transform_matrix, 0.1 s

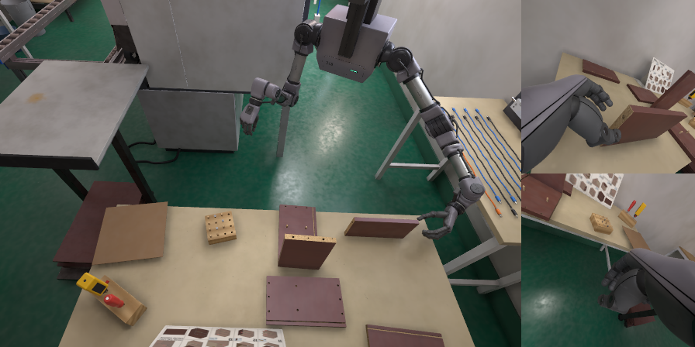R 463 -278 923, -1 1 -100, 100 -1 -1, 17, tips 16 31 125, 22 62 125, 5 63 125, -11 40 66, -27 38 59. L 523 598 878, 42 -79 -45, -88 -47 0, 45, tips 15 -17 125, 23 -77 125, 5 -77 125, -13 -77 121, -34 -78 109. Base. Camera 1309 233 1855, -54 -28 -79, -50 86 3
right matrix: 0.009 1.000 -0.009 0.463 1.000 -0.009 0.009 -0.278 0.009 -0.009 -1.000 0.923; gripper: 0.017; thumb: 0.016 0.031 0.125; index: 0.022 0.062 0.125; middle: 0.005 0.063 0.125; ring: -0.011 0.040 0.066; little: -0.027 0.038 0.059
left matrix: 0.216 -0.880 0.422 0.523 -0.398 -0.474 -0.785 0.598 0.891 0.002 -0.453 0.878; gripper: 0.045; thumb: 0.015 -0.017 0.125; index: 0.023 -0.077 0.125; middle: 0.005 -0.077 0.125; ring: -0.013 -0.077 0.121; little: -0.034 -0.078 0.109
base: 0.000 0.000 0.000

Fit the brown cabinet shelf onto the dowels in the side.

right matrix: 0.007 1.000 -0.009 0.463 1.000 -0.007 0.008 -0.278 0.008 -0.009 -1.000 0.923; thumb: 0.015 0.030 0.125
left matrix: 0.217 -0.880 0.422 0.525 -0.398 -0.475 -0.785 0.595 0.891 0.002 -0.453 0.876; gripper: 0.044; thumb: 0.015 -0.018 0.124; index: 0.023 -0.075 0.125; middle: 0.005 -0.076 0.125; ring: -0.013 -0.076 0.121; little: -0.034 -0.077 0.109
